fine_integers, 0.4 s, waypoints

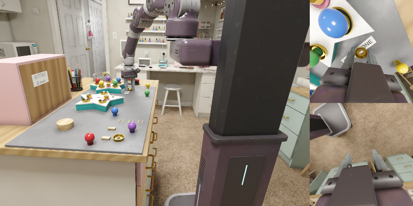R 349 -258 178, 0 0 -100, 98 -22 0, 63. L 519 400 23, 0 -1 -100, 48 -88 0, 38. Base. Camera -646 351 348, 93 -10 -35, -10 -100 2
34897,-25775,17793,24532,19614,-37,6321,51941,40027,2277,30367,7828,-81,3791,0,0,0

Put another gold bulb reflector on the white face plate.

34915,-25774,17785,24527,19610,-53,6321,47825,41284,6230,30734,6206,-6,3096,-3,0,1
